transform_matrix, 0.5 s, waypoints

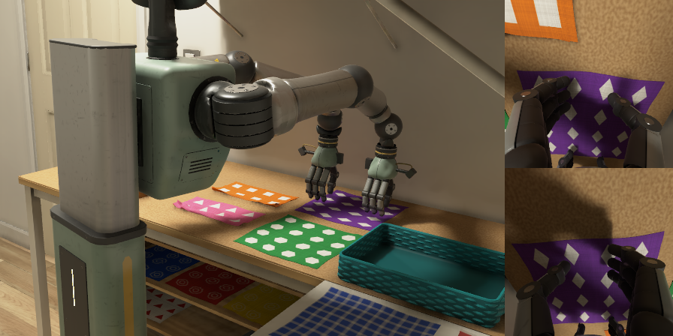R 704 -149 814, -1 0 -100, -99 -15 1, 57, tips 0 -38 145, 23 37 146, 0 37 147, -23 37 146. L 669 34 813, -1 1 -100, 99 16 -1, 57, tips 0 39 145, 23 -36 146, 0 -36 147, -23 -37 146. Base. Camera -648 -1022 1373, 66 69 -28, 73 -69 3
right matrix: 0.154 -0.988 -0.011 0.704 -0.988 -0.154 -0.001 -0.149 -0.001 0.011 -1.000 0.814; gripper: 0.057; thumb: 0.000 -0.038 0.145; index: 0.023 0.037 0.146; middle: 0.000 0.037 0.147; ring: -0.023 0.037 0.146
left matrix: -0.155 0.988 -0.014 0.669 0.988 0.156 0.006 0.034 0.008 -0.012 -1.000 0.813; gripper: 0.057; thumb: 0.000 0.039 0.145; index: 0.023 -0.036 0.146; middle: 0.000 -0.036 0.147; ring: -0.023 -0.037 0.146
base: 0.000 0.000 0.000

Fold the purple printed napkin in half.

right matrix: 0.153 -0.988 -0.005 0.702 -0.988 -0.153 -0.002 -0.149 0.001 0.006 -1.000 0.799; gripper: 0.058; thumb: 0.000 -0.039 0.145; ring: -0.023 0.037 0.147
left matrix: -0.156 0.988 -0.008 0.669 0.988 0.156 0.006 0.035 0.007 -0.007 -1.000 0.799; gripper: 0.058; index: 0.023 -0.037 0.146; middle: 0.000 -0.037 0.147
base: 0.000 0.000 -0.001
